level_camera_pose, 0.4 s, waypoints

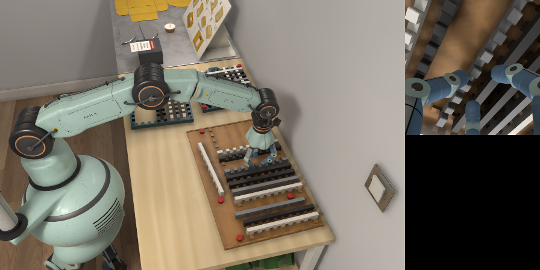R 188 1011 864, 0 100 0, 26 0 -97, 36, tips 0 -14 147, 24 17 148, -29 17 147. Base. Camera 1073, 0 72 69, 100 0 0
R547753466500600500526500403036t500500500i500500500m500500500 B500500500

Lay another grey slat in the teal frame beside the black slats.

R548754466501600500526500403035i499499500
